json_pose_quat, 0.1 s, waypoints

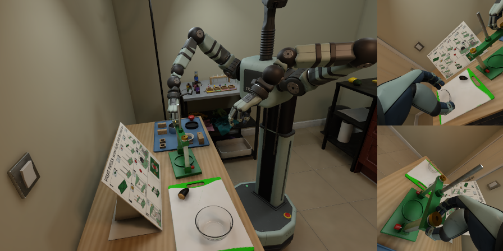R 529 -138 1050, -1 0 -100, 63 78 0, 40, tips 13 13 105, 20 66 105, 5 65 105, -8 34 55. L 467 234 1162, 7 -11 -99, -98 18 -9, 40, tips 13 -13 104, 19 -65 105, 5 -66 105, -9 -34 55. Base. Camera 999 756 1529, -46 -77 -45, -84 54 -7
{"right": {"position": [0.529, -0.138, 1.050], "rotation": [0.005, -0.335, -0.942, -0.001], "gripper": 0.040, "thumb": [0.013, 0.013, 0.105], "index": [0.020, 0.066, 0.105], "middle": [0.005, 0.065, 0.105], "ring": [-0.008, 0.034, 0.055]}, "left": {"position": [0.467, 0.234, 1.162], "rotation": [0.006, 0.637, -0.768, 0.065], "gripper": 0.040, "thumb": [0.013, -0.013, 0.104], "index": [0.019, -0.065, 0.105], "middle": [0.005, -0.066, 0.105], "ring": [-0.009, -0.034, 0.055]}, "base": [0.000, 0.000, 0.000]}

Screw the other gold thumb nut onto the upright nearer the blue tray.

{"right": {"position": [0.530, -0.138, 1.050], "rotation": [0.005, -0.023, -1.000, -0.001], "thumb": [0.012, 0.013, 0.105], "index": [0.021, 0.065, 0.105]}, "left": {"rotation": [0.004, 0.637, -0.768, 0.065], "gripper": 0.041, "thumb": [0.013, -0.012, 0.104], "index": [0.020, -0.066, 0.105]}, "base": [0.000, -0.001, -0.001]}
